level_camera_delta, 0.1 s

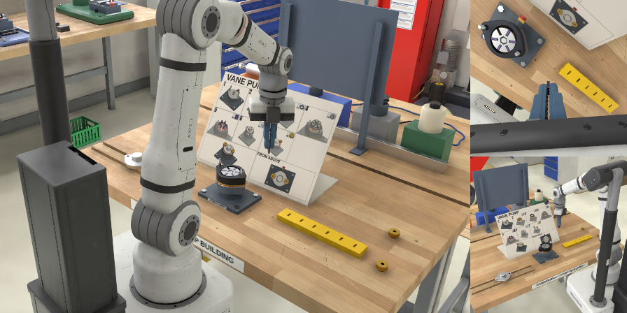R 110 614 1236, 0 100 0, 100 0 7, 3. Base. Camera 1675, 2 47 88, 100 -3 0

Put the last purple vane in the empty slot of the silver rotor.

R456505536501485500497 B500500500
